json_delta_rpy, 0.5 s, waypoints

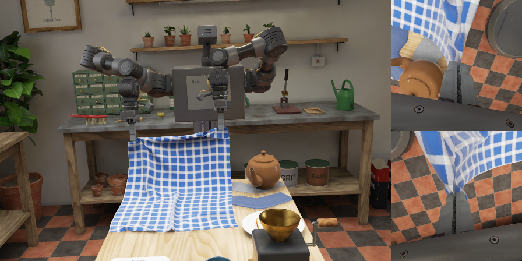R 491 -326 1076, 10 0 -100, 100 -1 10, 2. L 461 44 1097, 10 0 -99, -99 0 -10, 2. Camera 2132 -11 1501, -97 -3 -24, -2 100 -5

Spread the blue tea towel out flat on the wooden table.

{"right": {"position": {"x": -0.1, "y": -0.7, "z": -55.8}, "rotation": {"roll": 0.0, "pitch": 0.1, "yaw": 0.0}, "grip": 0.00}, "left": {"position": {"x": 0.5, "y": -0.1, "z": -55.3}, "rotation": {"roll": 0.0, "pitch": 0.1, "yaw": 0.0}, "grip": 0.00}}
